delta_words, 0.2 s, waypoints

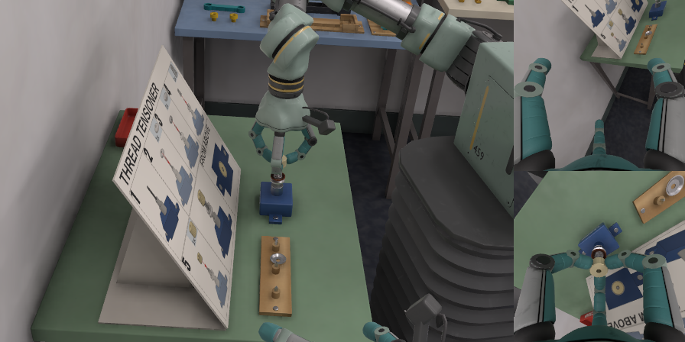R 75 649 970, 0 100 -1, -93 0 -36, 20, tips 0 -19 131, 15 8 132, -15 10 131. L 94 535 424, -58 44 68, 75 -4 66, 142, tips 0 82 147, 71 -41 147, -71 -41 147. Base. Camera 742, 3 56 82, 100 -5 0

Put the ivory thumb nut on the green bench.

R up 13 away 7 cw 2 close 15t500503498i494498496m506498497 L right 0 tipaway 0 B500500500
